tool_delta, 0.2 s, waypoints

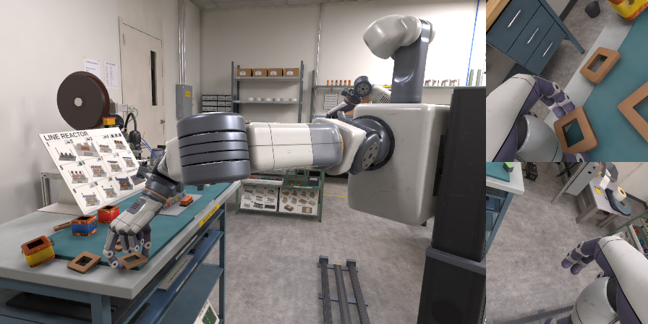R 402 98 1327, 0 100 1, -66 0 75, 66, tips 15 6 125, 24 87 126, 6 87 126, -9 40 66, -21 39 60. L -249 337 636, -1 100 1, 66 0 75, 51, tips 15 -11 124, 24 -76 126, 7 -76 125, -10 -41 60, -22 -41 55. Base. Camera 1223, 0 18 98, 100 -2 0

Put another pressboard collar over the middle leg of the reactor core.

R500500500t500500500i500501500m500500500r500500500l499500499 L507511483501500506485t500493500i500502500m500503499r500500500l500500500 B500500500
